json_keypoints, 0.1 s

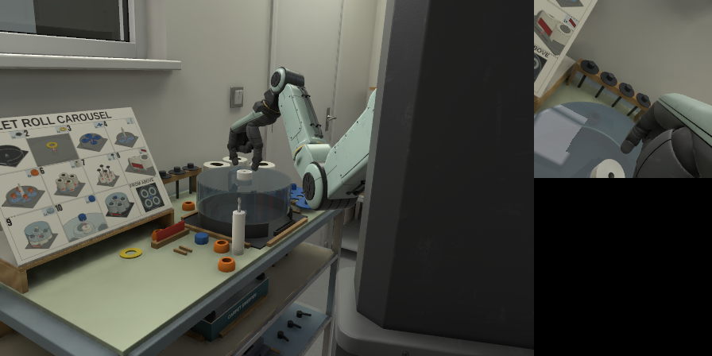R 655 385 1061, -1 0 -100, 53 85 0, 36, tips 20 18 149, 20 93 150, 8 52 90, -14 48 80. Base. Camera -466 151 1342, 95 14 -27, 16 -99 5
{"arm": {"points": [656.2, 384.7, 1181.0, 640.6, 361.2, 1061.1, 669.9, 408.5, 1061.0], "thumb": [19.7, 18.1, 148.7], "index": [19.7, 93.4, 150.0], "middle": [7.9, 52.3, 90.2], "ring": [-13.5, 48.1, 79.7]}, "base": [0.0, 0.0, 0.000]}

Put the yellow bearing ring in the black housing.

{"arm": {"points": [655.6, 384.2, 1176.3, 640.3, 361.2, 1056.4, 669.4, 408.0, 1056.3], "thumb": [19.8, 18.3, 148.7], "index": [19.7, 93.5, 150.0], "middle": [7.7, 52.1, 90.1], "ring": [-13.5, 48.1, 79.9]}}
